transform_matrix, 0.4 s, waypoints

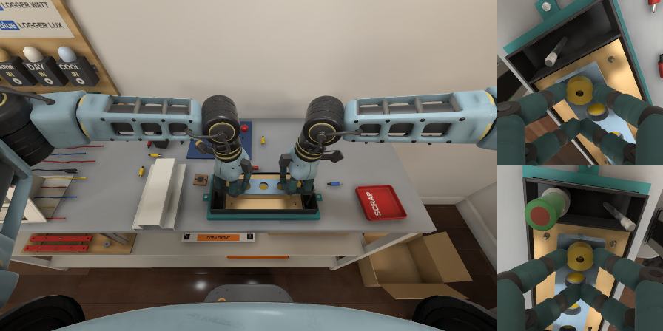R 397 -111 887, -2 11 -99, -99 -14 0, 19, tips 18 -17 130, 19 18 131, -19 6 126, -19 -5 126. L 390 30 887, -5 -9 -99, 88 -48 0, 19, tips 18 17 130, 19 -18 131, -19 -6 126, -19 6 126. Base. Head 0 55. Camera 126 -1 1362, 57 0 -82, 0 -100 0
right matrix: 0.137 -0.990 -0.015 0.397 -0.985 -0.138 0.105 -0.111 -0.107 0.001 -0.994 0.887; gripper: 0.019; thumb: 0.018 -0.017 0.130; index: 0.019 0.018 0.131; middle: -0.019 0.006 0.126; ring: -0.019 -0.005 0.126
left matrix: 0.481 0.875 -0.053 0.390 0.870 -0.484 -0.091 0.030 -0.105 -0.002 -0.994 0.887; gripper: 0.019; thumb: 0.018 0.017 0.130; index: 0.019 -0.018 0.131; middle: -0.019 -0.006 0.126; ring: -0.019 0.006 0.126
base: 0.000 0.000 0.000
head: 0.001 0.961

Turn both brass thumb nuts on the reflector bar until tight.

right matrix: -0.484 -0.874 0.049 0.408 -0.868 0.487 0.095 -0.113 -0.107 0.004 -0.994 0.888; gripper: 0.004; thumb: 0.019 -0.005 0.126; index: 0.019 -0.001 0.123; middle: -0.019 0.001 0.124; ring: -0.019 0.000 0.125
left matrix: 0.907 0.409 -0.096 0.383 0.407 -0.912 -0.042 0.039 -0.104 -0.001 -0.995 0.888; gripper: 0.004; thumb: 0.018 0.005 0.125; index: 0.019 0.003 0.122; middle: -0.019 0.002 0.123; ring: -0.019 -0.002 0.122
